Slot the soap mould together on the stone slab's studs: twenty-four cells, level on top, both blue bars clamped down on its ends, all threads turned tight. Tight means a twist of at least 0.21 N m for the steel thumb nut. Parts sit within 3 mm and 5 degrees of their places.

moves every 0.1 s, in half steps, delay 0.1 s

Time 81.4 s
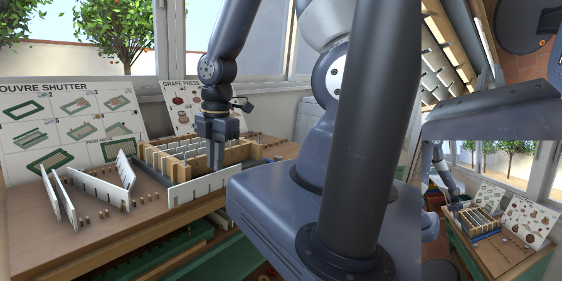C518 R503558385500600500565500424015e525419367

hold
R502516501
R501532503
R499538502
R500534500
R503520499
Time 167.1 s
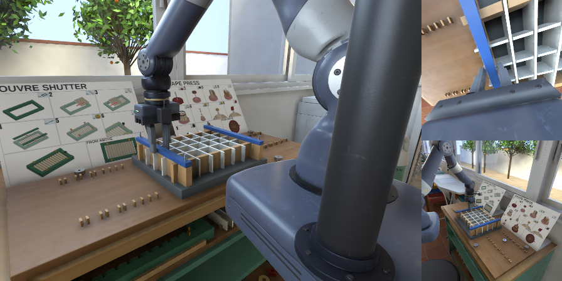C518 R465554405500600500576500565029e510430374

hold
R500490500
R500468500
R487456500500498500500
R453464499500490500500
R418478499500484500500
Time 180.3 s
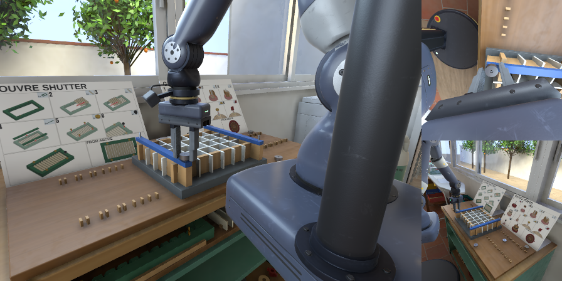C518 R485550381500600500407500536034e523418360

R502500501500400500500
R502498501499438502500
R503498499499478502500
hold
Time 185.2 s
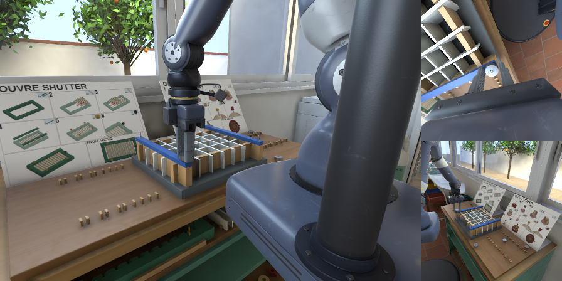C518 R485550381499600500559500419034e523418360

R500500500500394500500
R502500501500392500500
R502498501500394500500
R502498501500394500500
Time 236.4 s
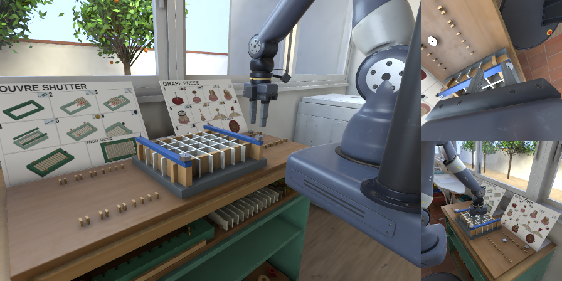C518 R539541442500600500558500419040e571417399

R503500602500432500500
R503500602500432500500
R504500600500432500500
R504502600500432500500
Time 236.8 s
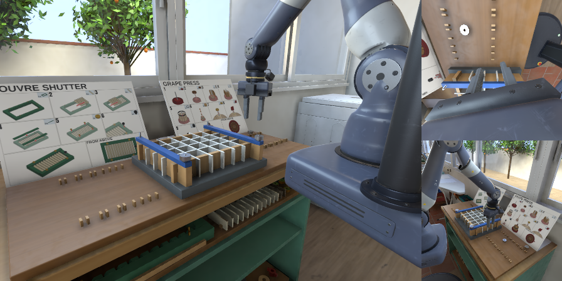C518 R539541461500600499588500452040e570421409

R504508600502434501500
R503528589502440501500
R503554571502452501500
R503576548501466498500
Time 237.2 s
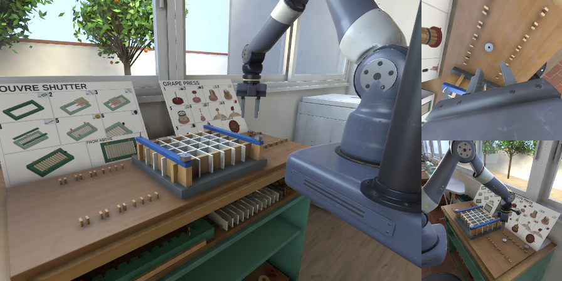C518 R540546482499600499600501497040e568430422

R501586521501484498500
R500580504502496501500
R501558498
R502536496502500501500
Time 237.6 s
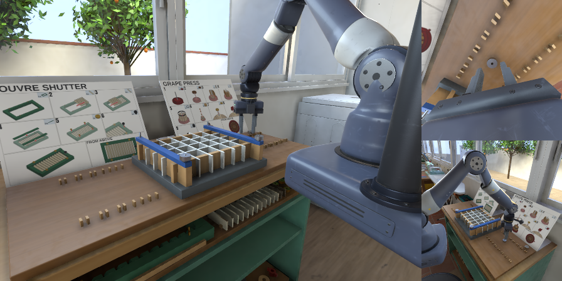C518 R540565487500600499600500508040e563443435

hold
hold
hold
hold
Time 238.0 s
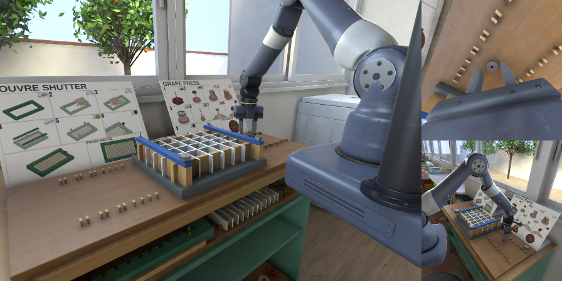C518 R540567486500600500600500508040e563444436

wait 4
R501510498
R501522498500502500500
R503526499
R504524497
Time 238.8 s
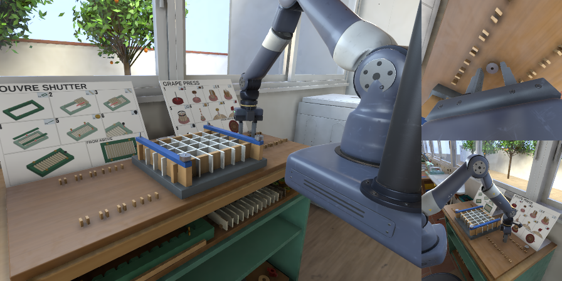C518 R540570486500600500600500508040e562445437

hold
R501504498
hold
R501498498500500500460
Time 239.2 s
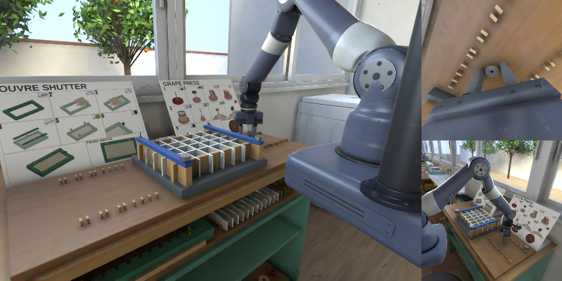C518 R540573486500600500600500508040e562448438

hold
hold
hold
hold
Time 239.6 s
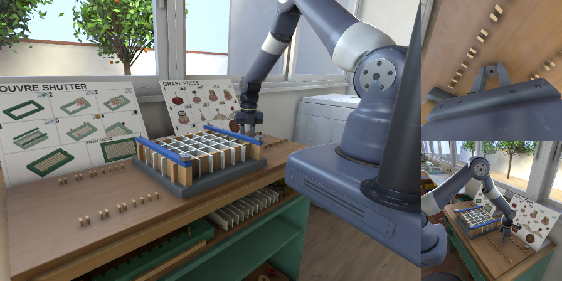C518 R540572486500600500600500508026e562447438

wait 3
R503488499
R503474499
R500460500
R500448500
R499426497500498500500
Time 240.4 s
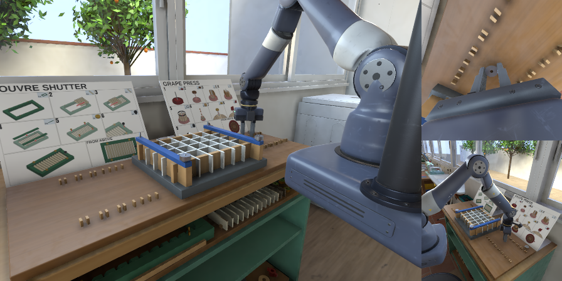C518 R540568486500600500600500508026e563445436

R496408496500494500500
R474406489500482500500
R450422484500466500500
R425450476500450500500
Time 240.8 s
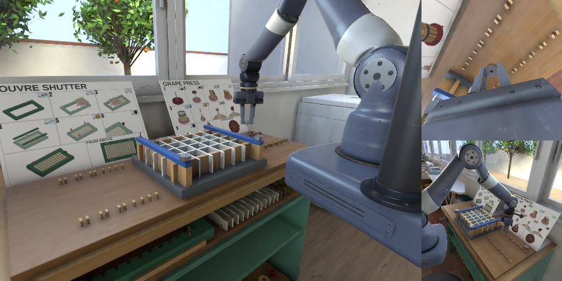C518 R537550485500600500599500514026e565435428

R410476471500438500500
R404492468500434500500
R402496467499432502500
R408498470499434502500
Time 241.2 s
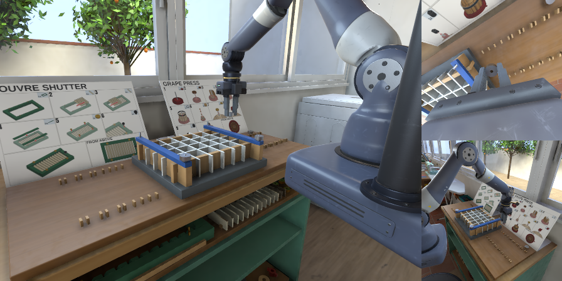C518 R519543480500600500584499555026e557434422

R413500472500440500500
R437508478500456500500
R462514486499472502500
R486510493499488502500
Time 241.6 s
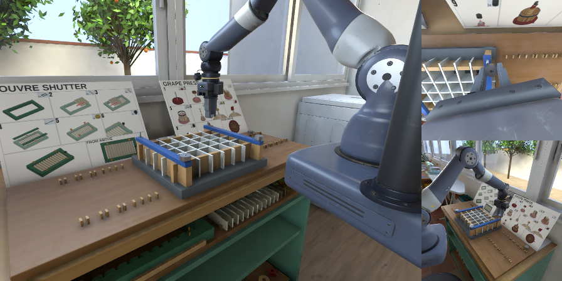C518 R499544473501600500551500586026e547440420

R496502498
hold
hold
hold
hold
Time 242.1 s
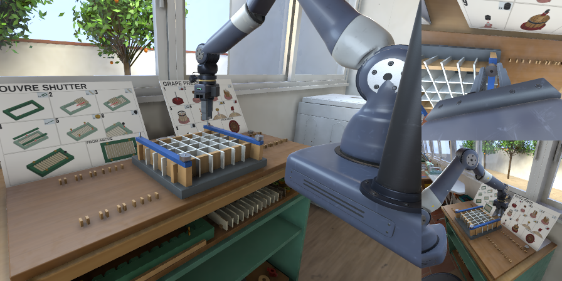C518 R498545473500600500548500588026e546440420

hold
R504498500
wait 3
R503500499
R504504500
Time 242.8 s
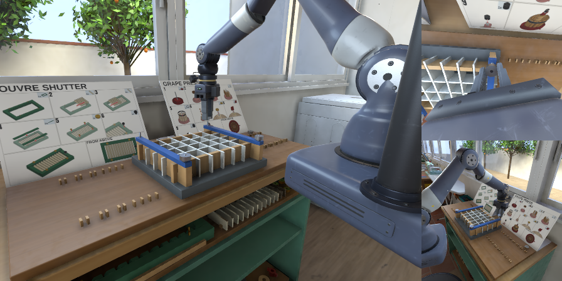C518 R498545473500600500548500588026e546440421

R504506500
R504508500
R503508499
R503508499
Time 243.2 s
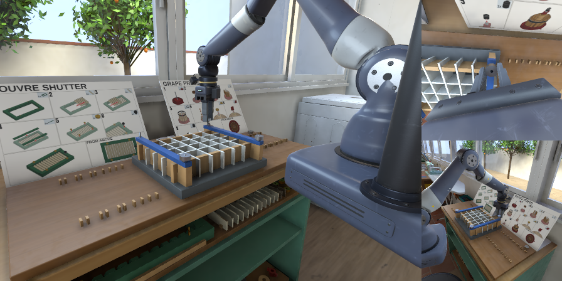C518 R499547473500600500548500588026e546441421

R501508498
R501508498
R503508499
R503508499
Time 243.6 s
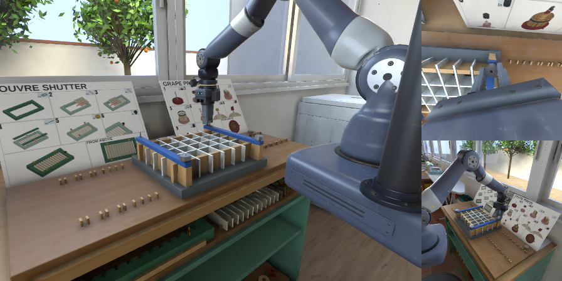C518 R499550473500600500548500588026e545442422

R501506498
hold
R503498499
R501498498
hold
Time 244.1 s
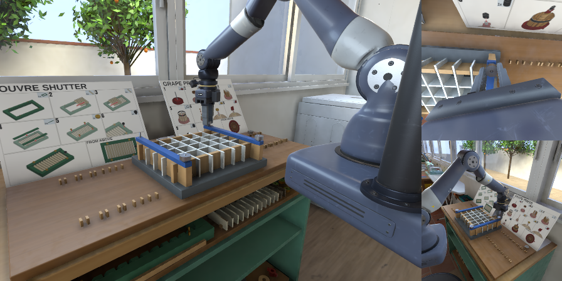C518 R499550473500600500548500588026e546442422

hold
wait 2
R501498498500544500500
R501498498500590500500
R501498498502606501500
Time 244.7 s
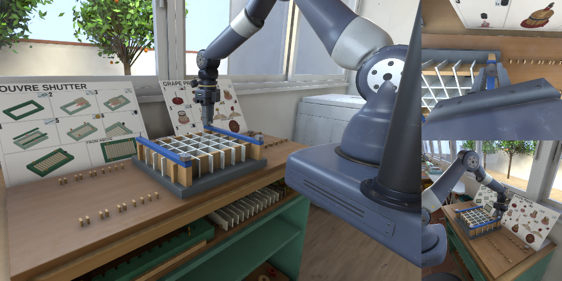C518 R499550473500600500559500581026e545442422

R501498498502608501500
R501498498499610502500
R501498498499608502500
R501498498502608501500
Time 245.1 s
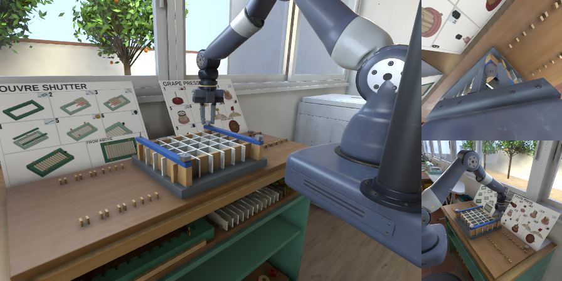C518 R499550473500600500600500503026e546442422

R503498499502608501500
R503498499499608502500
R503498499499608502500
R503498499502608501500
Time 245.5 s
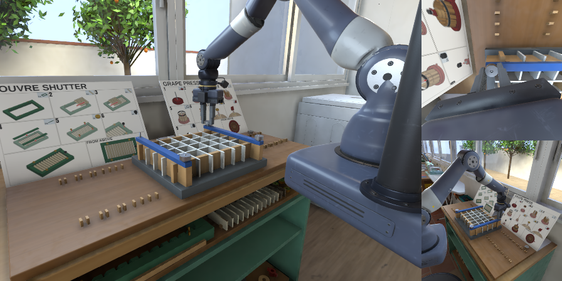C518 R499550473500600500578500437026e546442422

R503498499502608501500
R503498499500606500500
R503498499500608500500
R503498499500608500500
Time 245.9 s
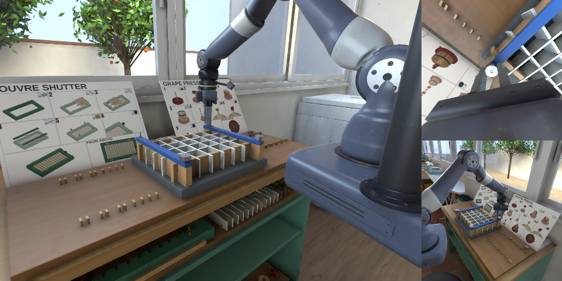C518 R499550473499600500508500400026e546442422

R503498499500600500500
R503498499500564500500
R504498497500522500510
R504498497500504500508
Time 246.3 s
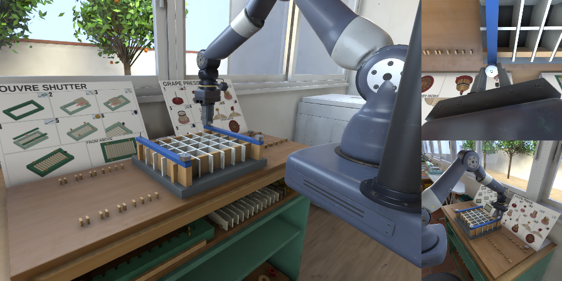C518 R499550473500600500443500418027e546442422

hold
hold
R500498500500492500500
R500498500500454500500
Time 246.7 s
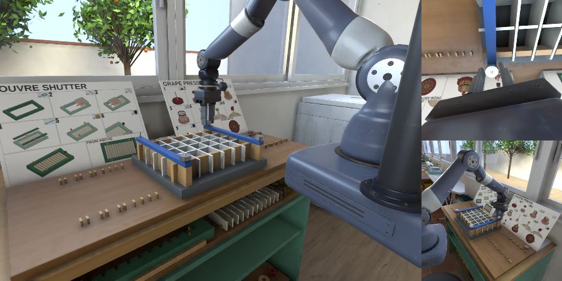C518 R499550473500600500443500418034e546442422

R503498499500414500500
R503498499500394500500
R503498499500390500500
R503498499500390500500
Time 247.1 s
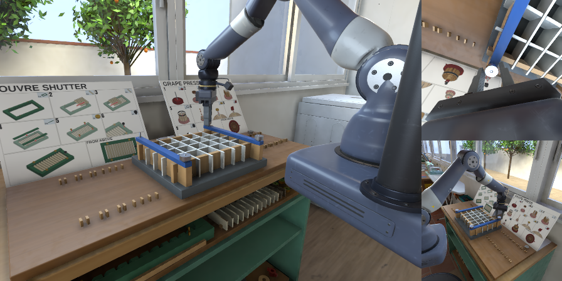C518 R499550473500600500492500400034e545442422

R503498499500390500500
R501498498500392500500
R501498498500392500500
R503498499500392500500
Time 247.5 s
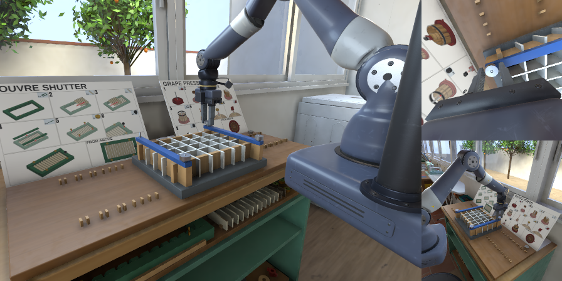C518 R498550473500600500575500434034e545442422

R503498499500390500500
R503498499498390499500
R503498499498392499500
R503498499500390500500
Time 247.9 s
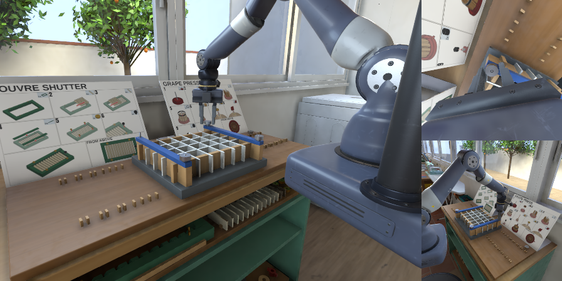C518 R499550473500600500600500500034e545442422

R503498499500390500500
R503498499500390500500
R503498499500392500500
R503498499500390500500
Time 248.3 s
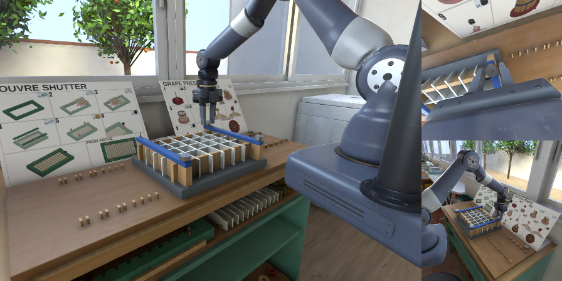C518 R499550473500600500568500573034e545442422

R501498498498392499500
R501498498498392499500
R503498499500390500500
R503498499500390500500
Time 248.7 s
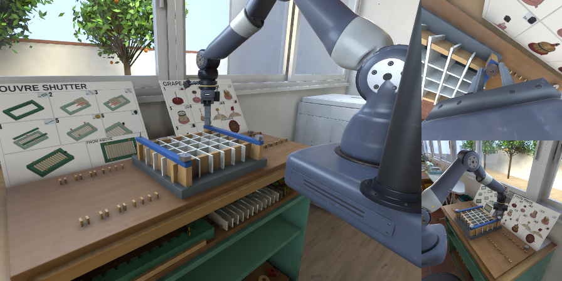C518 R499550473500600500482500598034e545442422

R503498499500392500500
R503500499500392500500
R503498499500394500500
R501498498500392500500
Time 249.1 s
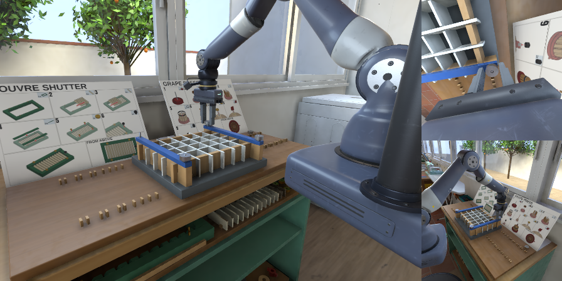C518 R499550473500600500422500562034e545442422

R501498498500392500500
R503498499500392500500
R503498499500398500500
R503498499500436500500
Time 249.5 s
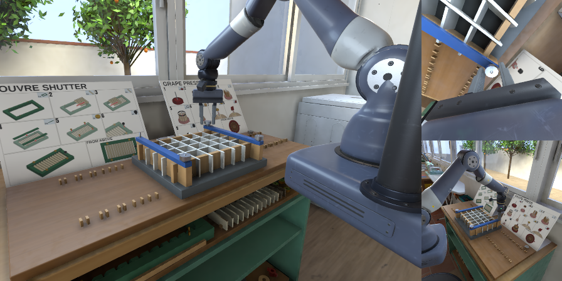C518 R499550473500600501401500485034e545442422

R503498499500476500500
hold
hold
R502498501499500502466
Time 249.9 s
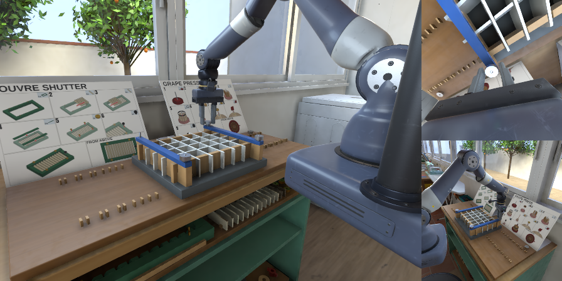C518 R499550473500600501409501458034e545442422

hold
hold
hold
R501498498500508500500
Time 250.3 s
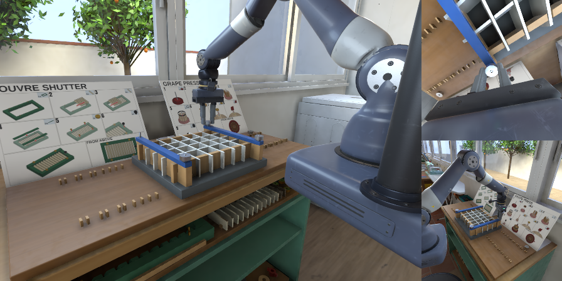C518 R499550474500600500409500458026e546442422

R501498498500546500500
R502498496500586500500
R501498498500606500500
R501498498500608500500
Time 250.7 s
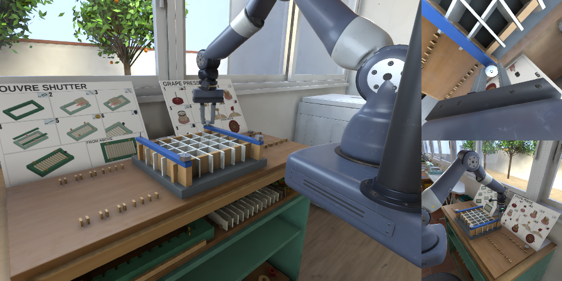C518 R499550473500600500400500501026e545442422

R503498499502608501500
R503498499502608501500
R503498499500608500500
R503498499500610500500
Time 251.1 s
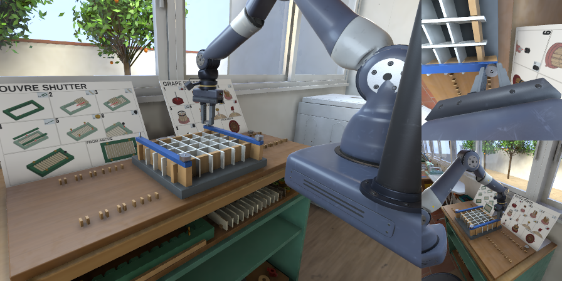C518 R499550473500600500432500574025e545442422

R503498499500608500500
R503498499500608500500
R503498499500608500500
R503498499500610500500
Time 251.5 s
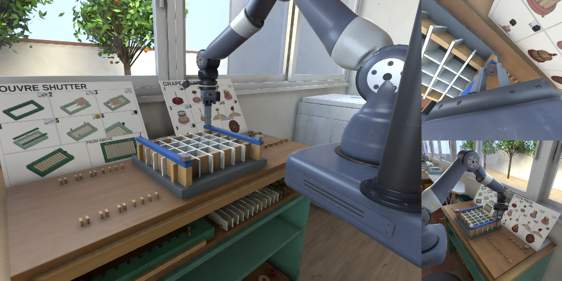C518 R499550473500600500507500600025e545442422

R503498499502610501500
R502498496502608501500
R502498496500608500500
R502498496500610500500
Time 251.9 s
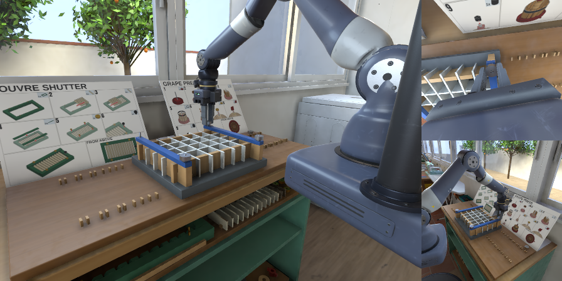C518 R499550473500600500578500562025e546442422

R502498496500610500500
R501498498500608500500
R501498498500610500500
R501498498500610500500
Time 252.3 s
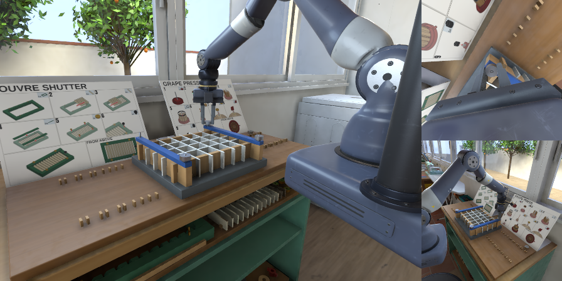C518 R499550474499600500599501484025e546442422

R501498498500608500500
R501498498500610500500
R501498498500608500500
R501498498500610500500
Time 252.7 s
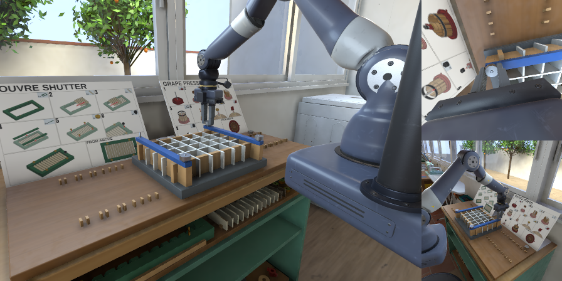C518 R499550473499600500564500423025e546442422

R501498498500610500500
R501498498500610500500
R501498498500608500500
R501498498500600500500
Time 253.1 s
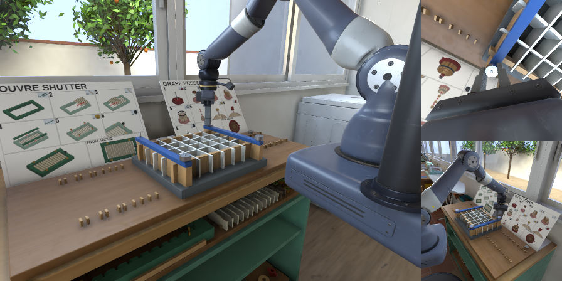C518 R499550473499600500477500403025e546442422

R501498498500562500500
R501498498500522500500
hold
hold
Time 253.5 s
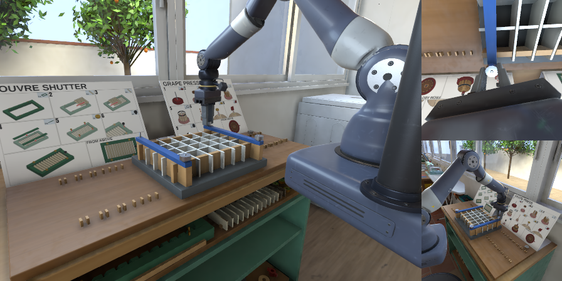C518 R499550473500600500442500418025e546442422

R501496498500500500510
R501496498500500500509
hold
hold
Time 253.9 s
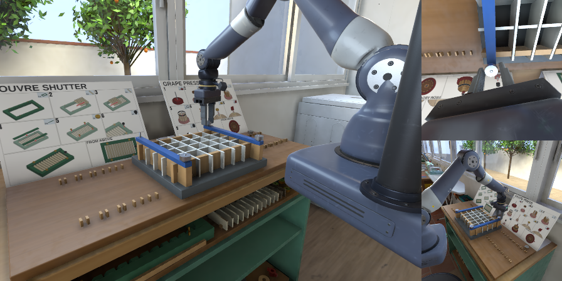C518 R498550473500600500442500418034e546442422

R503500499500476500500
R503500499500432500500
R503498499500400500500
R503498499500392500500
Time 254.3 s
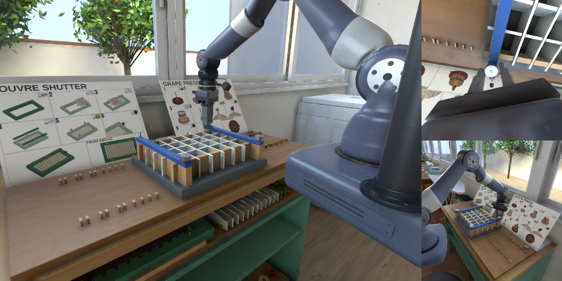C518 R499550473500600500482500402034e545442422

R503498499500390500500
R503498499500390500500
R503498499500392500500
R503498499500390500500
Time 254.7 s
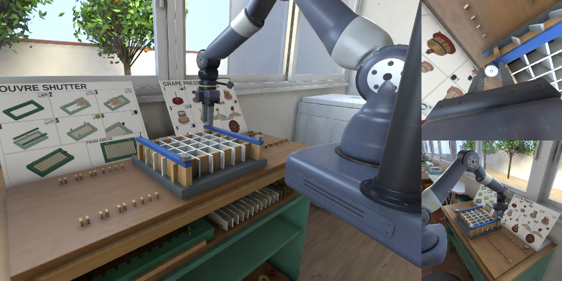C518 R499550473500600500560501420034e546442422

R503498499500390500500
R503498499500392500500
R503498499498392499500
R501498498498390499500
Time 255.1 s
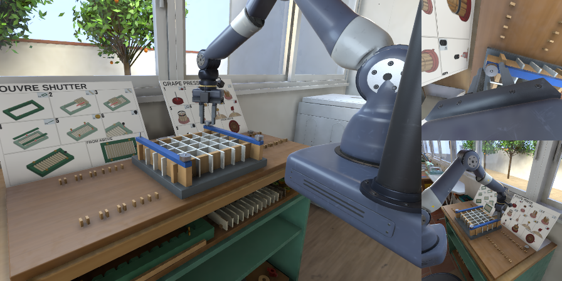C518 R499550473500600500599500490034e546442422

R501498498500390500500
R503498499500392500500
R503498499500392500500
R502498501500392500500
